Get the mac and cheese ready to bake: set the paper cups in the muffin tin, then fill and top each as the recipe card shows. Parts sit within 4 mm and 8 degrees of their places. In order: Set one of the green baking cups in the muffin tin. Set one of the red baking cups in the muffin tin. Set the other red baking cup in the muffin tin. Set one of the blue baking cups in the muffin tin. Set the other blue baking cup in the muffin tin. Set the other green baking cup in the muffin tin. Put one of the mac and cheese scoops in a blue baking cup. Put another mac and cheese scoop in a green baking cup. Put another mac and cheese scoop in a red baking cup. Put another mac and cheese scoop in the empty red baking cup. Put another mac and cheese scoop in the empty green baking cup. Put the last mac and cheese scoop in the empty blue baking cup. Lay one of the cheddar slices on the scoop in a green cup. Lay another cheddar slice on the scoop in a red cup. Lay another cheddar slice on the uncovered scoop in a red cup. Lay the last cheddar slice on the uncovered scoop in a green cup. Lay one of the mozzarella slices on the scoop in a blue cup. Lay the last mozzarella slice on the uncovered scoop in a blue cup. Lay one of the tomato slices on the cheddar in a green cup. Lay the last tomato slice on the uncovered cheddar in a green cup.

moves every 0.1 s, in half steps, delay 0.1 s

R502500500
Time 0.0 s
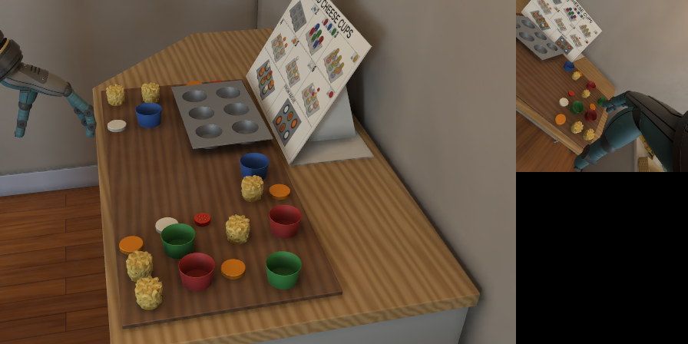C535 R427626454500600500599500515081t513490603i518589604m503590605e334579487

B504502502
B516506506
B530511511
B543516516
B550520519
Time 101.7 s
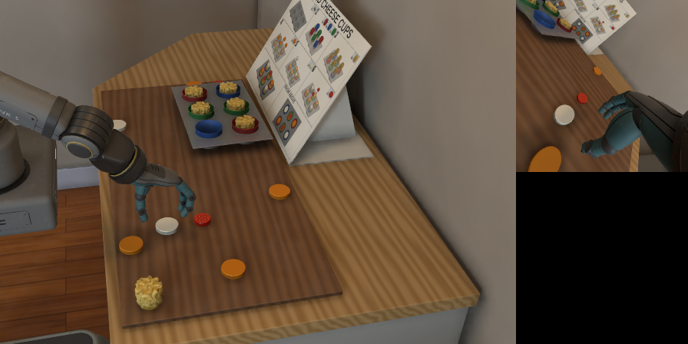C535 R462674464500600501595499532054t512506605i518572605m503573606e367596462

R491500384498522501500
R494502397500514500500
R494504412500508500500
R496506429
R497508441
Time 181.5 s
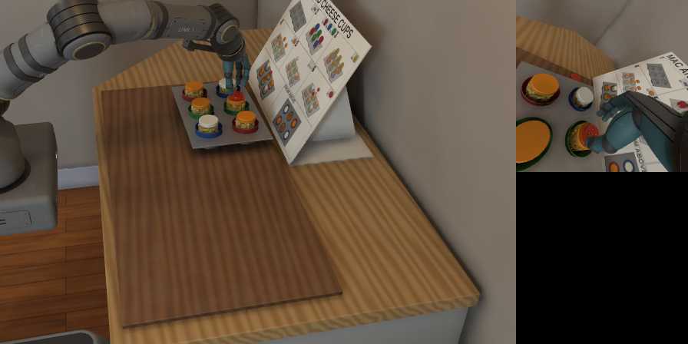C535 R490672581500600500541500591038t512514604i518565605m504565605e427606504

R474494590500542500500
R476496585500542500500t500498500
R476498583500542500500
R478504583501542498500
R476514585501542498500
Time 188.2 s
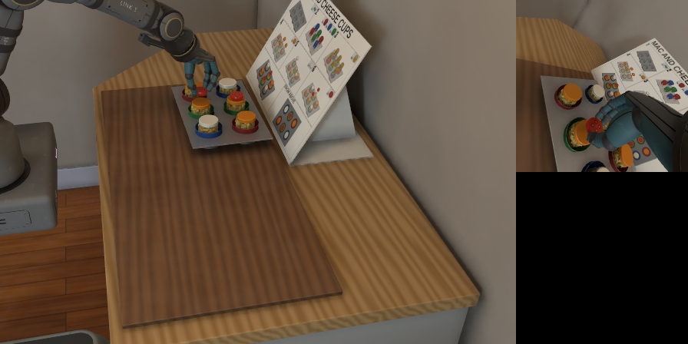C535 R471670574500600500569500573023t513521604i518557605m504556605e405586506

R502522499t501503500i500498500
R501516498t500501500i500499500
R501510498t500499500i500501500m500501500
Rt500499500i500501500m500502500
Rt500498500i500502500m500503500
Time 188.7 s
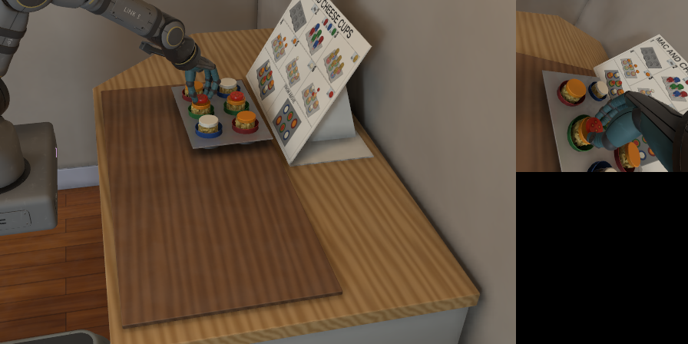C535 R472675574500600500569500573024t513520605i518558605m504556605e407587507

Rt500497500i500503500m500503500
Rt500494500i500506500m500507500
hold
hold
hold
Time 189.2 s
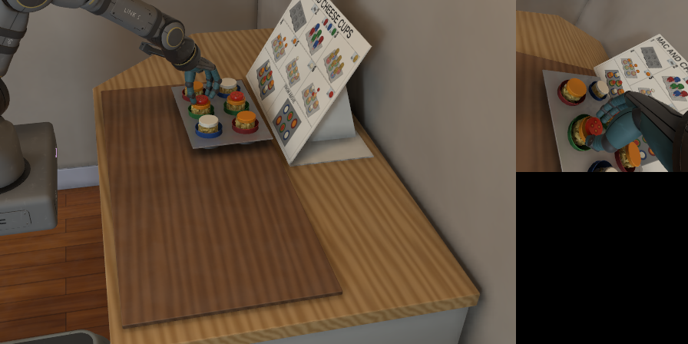C535 R472675574500600500569500573036t513515605i518563606m504563605e407587507

hold
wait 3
R500478500
R501452496500502500500
R501420480500508500500
R501400457500514500500t500498500i500502500m500502500
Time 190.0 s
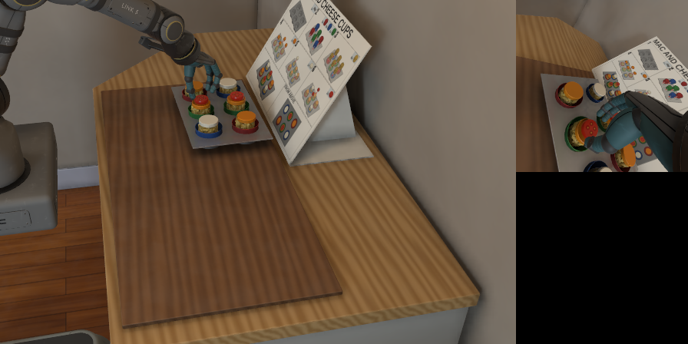C535 R472670574500600500569500572039t513514605i518565606m504565605e406586506

R499402425500520500500t500493500i500508500m500508500
R497416402500522500500t500487500i500513500m500513500
R495438387499522502500t500484500i500516500m500516500
R495456385499520502500t500482499i499514500m500517500e400488573
R497468396499516502500i499511499m500512500e421498579
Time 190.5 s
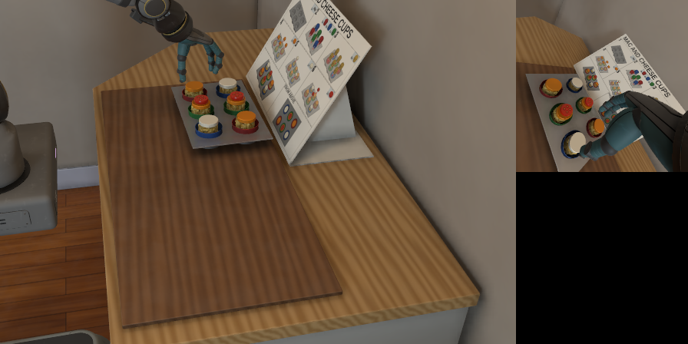C535 R471652555500600500579500561069t512499605i518580606m504580606e386579506

R497472408500514500500i500506499
R498474423i500503499
R498478435500506500500
R500484452
R500490467
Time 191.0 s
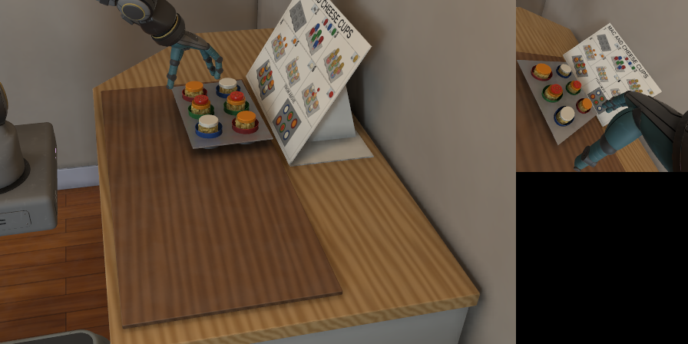C535 R470646537500600501584499554081t512490603i518589604m504589606e374580518

hold
hold
hold
R502500499
hold
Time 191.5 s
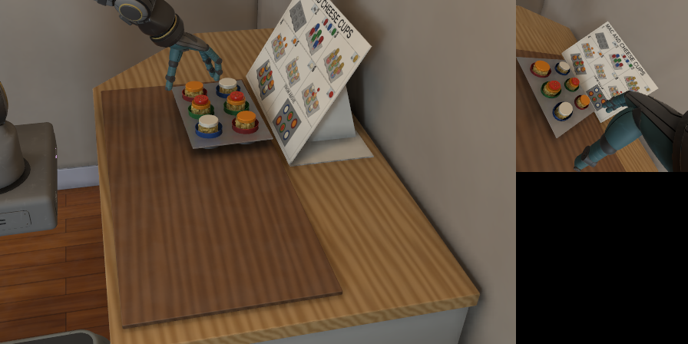C535 R470645534500600500584500554081t512490603i518589604m504589606e374580518

hold
hold
hold
hold
hold
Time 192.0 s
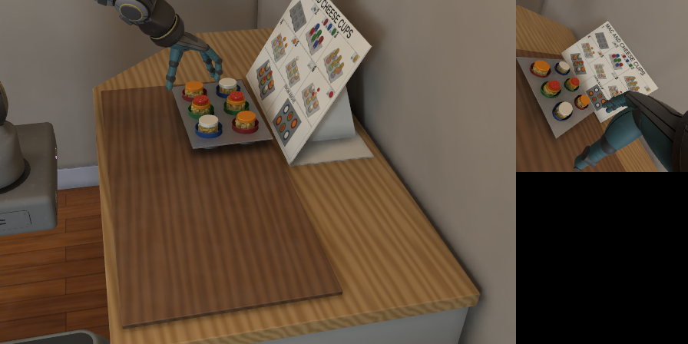C535 R470645534500600500584500554081t512490603i518589604m504589606e374580518

done
